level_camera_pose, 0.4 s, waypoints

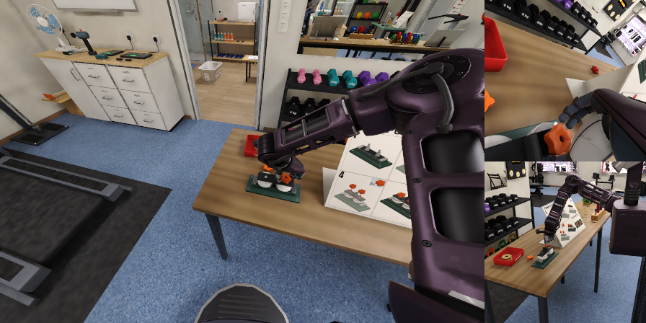R 153 442 343, 0 100 0, 91 0 41, 43, tips 12 11 104, 20 66 105, 5 67 105, -8 34 51, -18 33 47. Base. Camera 526, 0 73 69, 100 0 0
R538611336500600500591500541043t500500500i500500500m500500500r500500500l500500500 B500500500

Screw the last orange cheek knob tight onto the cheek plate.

R537602337500600500583500556047t500499500i500503500m501503500r500500503l500500503
